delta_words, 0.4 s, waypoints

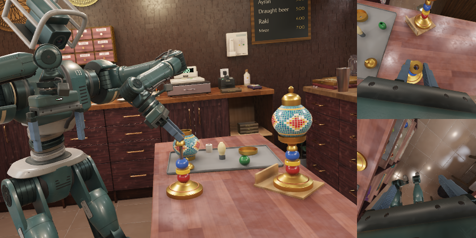R -316 181 807, 0 100 0, -64 0 -77, 110. L -16 242 1006, 65 76 -3, -5 1 -100, 31. Base. Camera 430, -2 18 98, 100 8 0

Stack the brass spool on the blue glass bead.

R right 0 L left 1 down 32 close 6 B500500500
